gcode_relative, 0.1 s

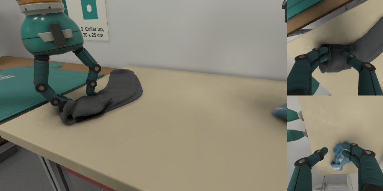R 427 -80 976, 0 1 -100, 100 -1 0, 36, tips 0 -27 146, 12 26 146, -12 26 147. L 379 264 827, 11 -7 -99, 87 -48 13, 36, tips 0 27 146, 12 -26 146, -12 -26 146. Base. Head 22 26. Camera 183 34 953, 84 33 -43, 37 -93 0

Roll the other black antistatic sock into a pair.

T1 G91 G1 X0.0 Y0.0 Z0.0 A0.0 B0.0 C0.0 S36.2
T2 G91 G1 X-6.9 Y-1.1 Z-2.1 A0.0 B0.0 C0.0 S36.7
